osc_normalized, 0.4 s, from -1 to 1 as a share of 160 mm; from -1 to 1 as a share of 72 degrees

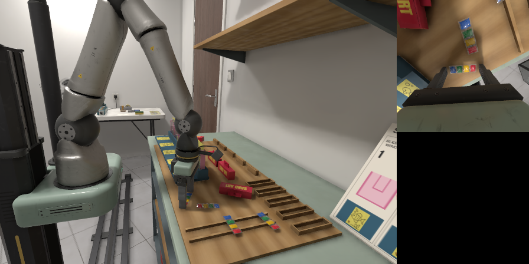R 344 -144 22, -1 0 -100, -47 -88 0, 78. Base. Camera 219 -665 364, 28 93 -26, 96 -28 3

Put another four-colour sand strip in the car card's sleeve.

[0.004, -0.004, 0.151, 0.000, 0.000, 0.000, -0.41, 0.000, 0.000, 0.000]
